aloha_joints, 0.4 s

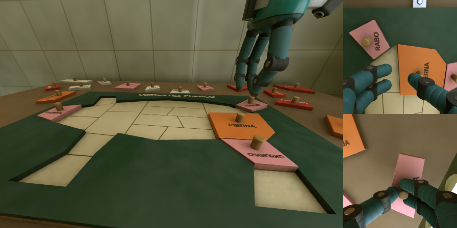R joints 103 123 -91 121 -77 77 -88, 330 -475 78, 0 0 -100, 29 -96 0, 2, tips 0 -9 145, 12 8 147, -12 11 147. L joints 119 14 -77 77 97 -88 79, 418 -156 79, 0 0 -100, -99 15 0, 21, tips 0 19 146, 12 -18 147, -12 -18 147. Torso joints 426. Base. Head 0 28. Camera 193 0 133, 88 0 -47, 0 -100 0
[2.084, 0.242, -1.341, 1.338, 1.698, -1.539, 1.387, 0.16, 0.000, 0.019, 0.146, 0.012, -0.018, 0.147, -0.012, -0.018, 0.147, 1.791, 2.145, -1.584, 2.117, -1.339, 1.341, -1.539, 0.01, 0.000, -0.009, 0.145, 0.012, 0.008, 0.147, -0.012, 0.011, 0.147, 0.426, 0.000, 0.000, 0.000, -0.001, 0.490]

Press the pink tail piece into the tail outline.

[2.084, 0.248, -1.340, 1.348, 1.698, -1.538, 1.391, 0.17, 0.000, 0.019, 0.146, 0.012, -0.018, 0.147, -0.012, -0.018, 0.147, 1.793, 2.147, -1.581, 2.124, -1.340, 1.344, -1.534, 0.00, 0.000, -0.006, 0.144, 0.012, 0.007, 0.146, -0.012, 0.007, 0.146, 0.426, 0.022, -0.050, 0.073, -0.001, 0.489]
